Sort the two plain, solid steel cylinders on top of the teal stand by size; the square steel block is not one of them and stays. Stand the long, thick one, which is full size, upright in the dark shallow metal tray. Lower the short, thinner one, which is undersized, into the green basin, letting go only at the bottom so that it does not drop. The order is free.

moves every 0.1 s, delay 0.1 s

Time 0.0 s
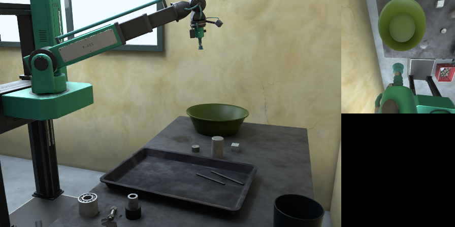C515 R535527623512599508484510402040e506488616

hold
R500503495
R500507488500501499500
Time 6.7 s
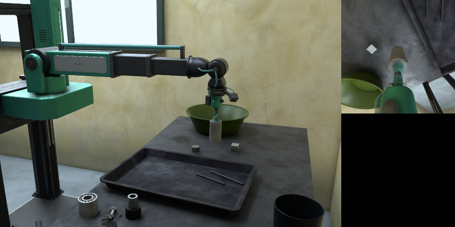C515 R538583535500600501425500434000e515535544

R471491454499509500500
R470494452500510500500
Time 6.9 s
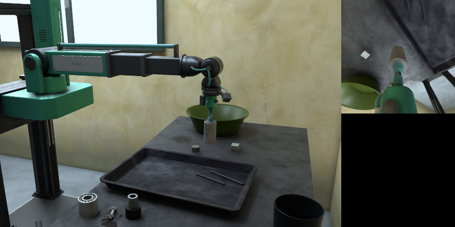C515 R533582528500600500422500438000e512535540

R471497453500509500500
R471502452500509500500
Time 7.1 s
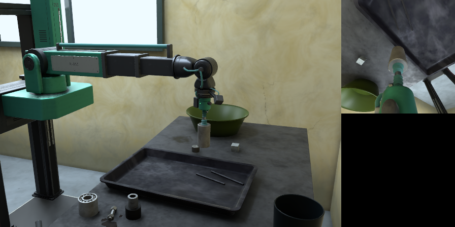C515 R525582515500600500416500445000e503534527

R471507453500509500500
R473512456500508500500
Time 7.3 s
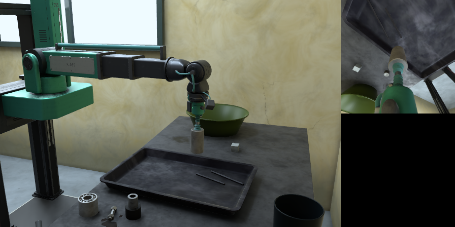C515 R518584505500600500413500451000e498536519

R474518458500507500500
R479523466500506500500
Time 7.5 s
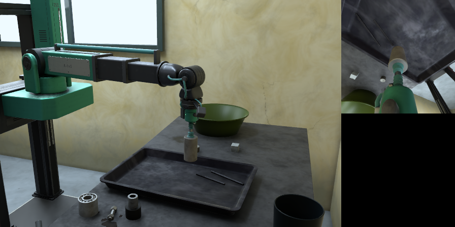C515 R512588496500600500410500456000e492540511

R485524476500505500500
R491521486
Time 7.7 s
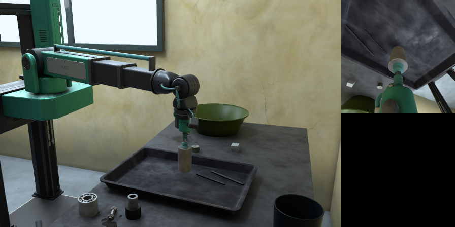C515 R509594491500600501409500459000e489545506

R495516494
R498510498
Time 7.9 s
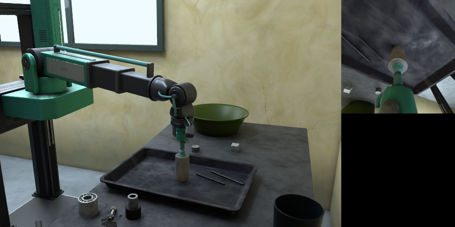C515 R508599489500600501408500460000e488549505

R500504500
hold
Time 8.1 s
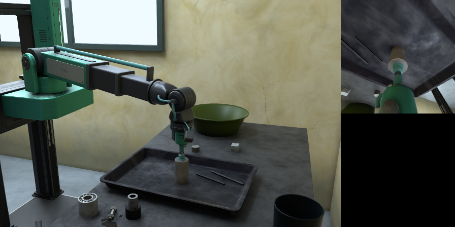C515 R507600489500600501408500460000e488550504

hold
R500502500500500500530
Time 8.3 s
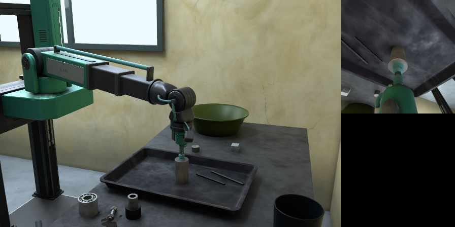C515 R507600489500600500408500460000e488550505

hold
hold
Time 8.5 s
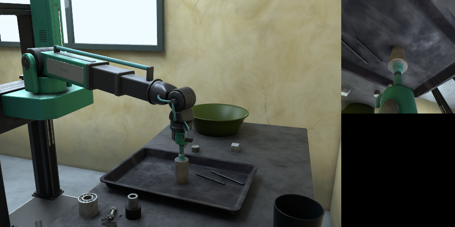C515 R507600489500600500408500460000e488550505

hold
hold
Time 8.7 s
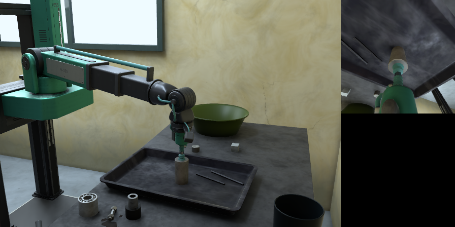C515 R508601489500600500408500460040e488550505

hold
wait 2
R500493502
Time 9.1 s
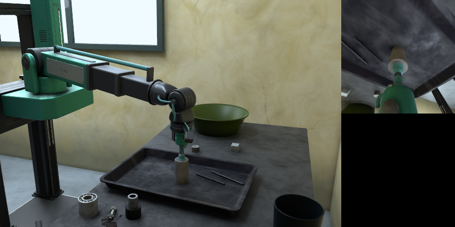C515 R507601489500600500408500460040e488550505

R501486506
R502481517499500498500
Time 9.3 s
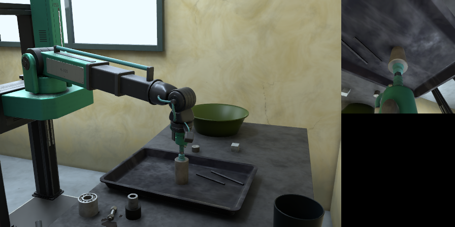C515 R508599489500600500408500460040e488548506

R503481528498500495500
R503484539498500493500
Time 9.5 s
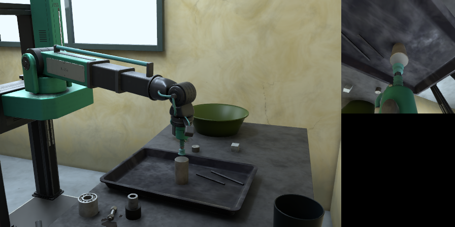C515 R508595494502600499408502460040e487544512

R504489546498500491500
R505494549497499490500
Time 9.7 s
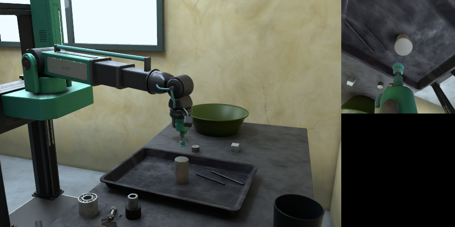C515 R509591503508600497409506460040e485542522

R505497550497499489500
R505500550497499488500
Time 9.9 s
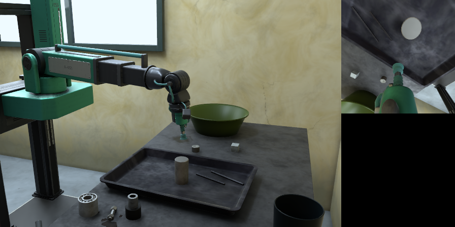C515 R511591511514599495409510459040e483542527

R505503550497500488500
R505505551497500488500
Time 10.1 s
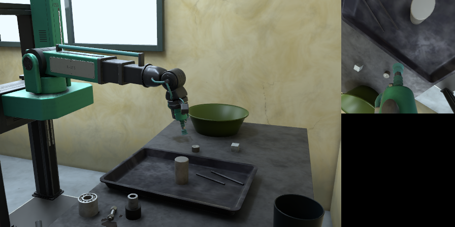C515 R512590522522597493411517458040e480542538

R505507549497499489500
R505510548498499490500
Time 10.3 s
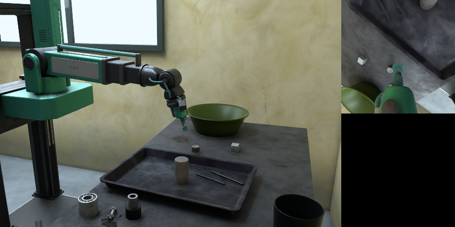C515 R513591533530595490413524458040e476544549

R505512546498499491500
R504513538498499493500
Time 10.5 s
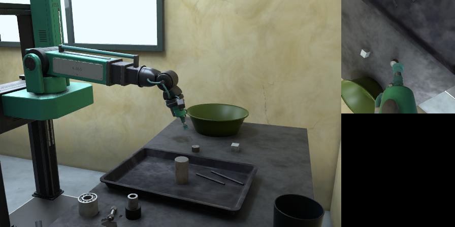C515 R515594546539591488415530456040e473549563

R503514529499500494500
R502513516500500496500
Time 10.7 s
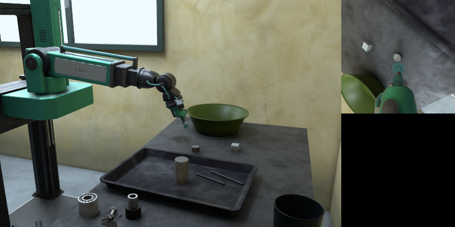C515 R516596552543589487417533455040e472550567

R501510508
R500505503
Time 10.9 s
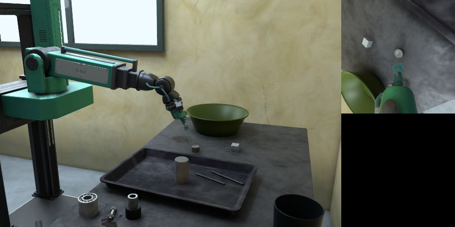C515 R517600556546588486418536455040e471554571

R500502500500500500500
hold
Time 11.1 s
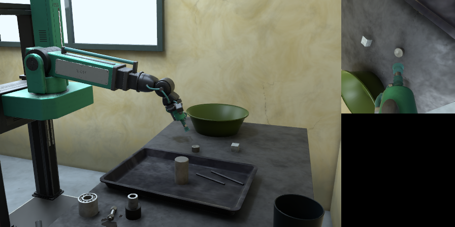C515 R517601557546588486418536455040e471554571

R500500500
hold
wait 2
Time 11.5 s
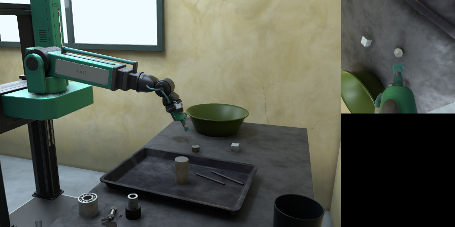C515 R517601557546588486418536455040e471554571

R506503498501500505500
R511507496503500511500
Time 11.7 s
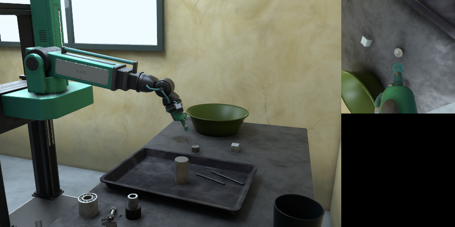C515 R517601557544589487417534455040e473554570

R514510496504500515500
R512511496504500516500
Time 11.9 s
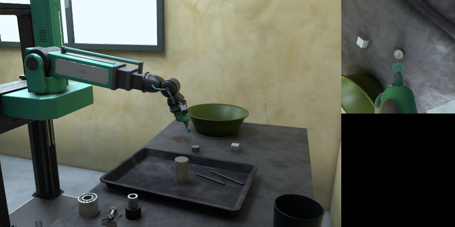C515 R520603556534594490414526456040e480554568

R510512497504500517500
R508513498505500517500
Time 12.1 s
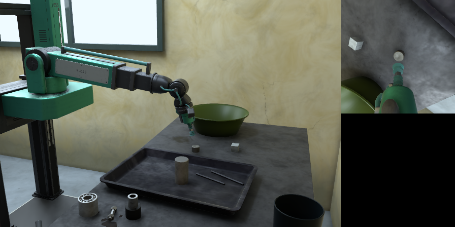C515 R523606555522597493411517457040e488555566

R507515498505500517500
R505517498504500515460
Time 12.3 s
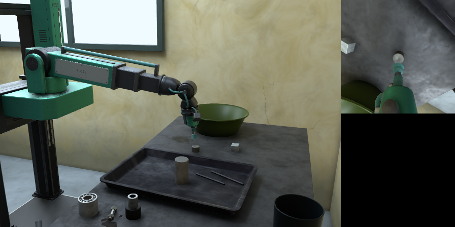C515 R524609555510599497410508458040e496557563

R503517499503500510500
R500513500501500504500
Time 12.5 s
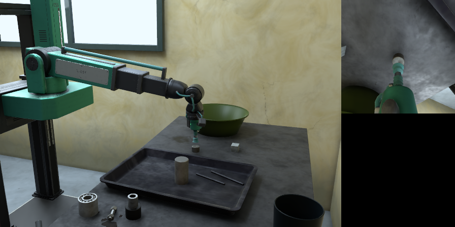C515 R525613554501600500409501458040e501560561

R499509500
R500508500
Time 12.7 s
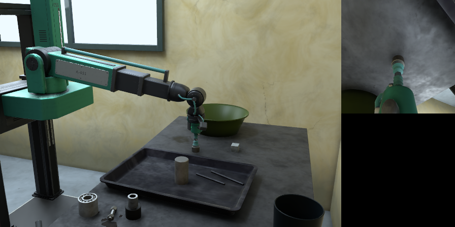C515 R525615554500600500409500458000e501562562

hold
hold
